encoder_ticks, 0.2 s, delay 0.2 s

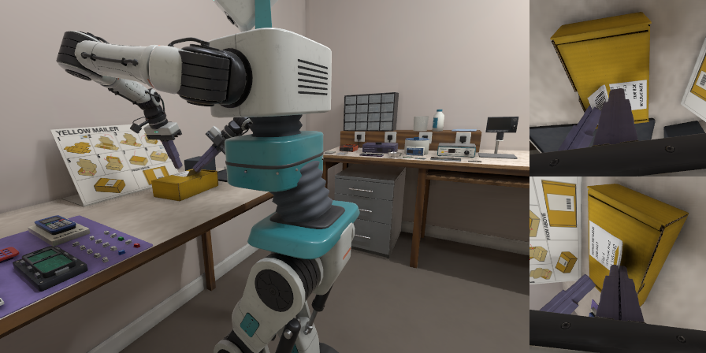R joints 77 58 -98 131 -144 45 -12, 466 -92 92, 56 47 -68, -75 -7 -66, 0. L joints 104 15 -113 82 -63 53 -28, 510 -37 113, 4 -38 -93, 100 9 0, 0. Torso joints 343. Base. Camera -342 623 300, 55 -80 -23, -83 -56 -4
2924,2709,934,3537,410,2559,1912,0,3229,2222,764,2982,1332,2654,1728,0,343,0,0,2048

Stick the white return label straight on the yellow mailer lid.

2928,2703,934,3524,422,2554,1904,0,3175,2119,761,2891,1315,2630,1747,0,343,0,0,2048
